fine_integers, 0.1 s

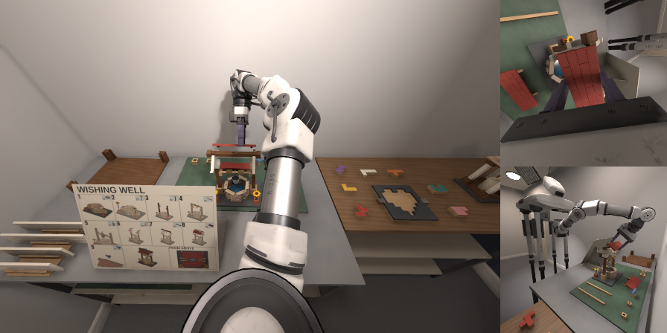R 766 48 264, -61 0 -79, -79 1 61, 59. Base. Camera 252 2 641, 72 2 -70, 3 -100 0
76553,4833,26356,18361,-18527,-6214,5890,0,0,0

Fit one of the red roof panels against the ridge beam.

76561,4839,26174,18361,-18554,-6201,4891,-13,2,0
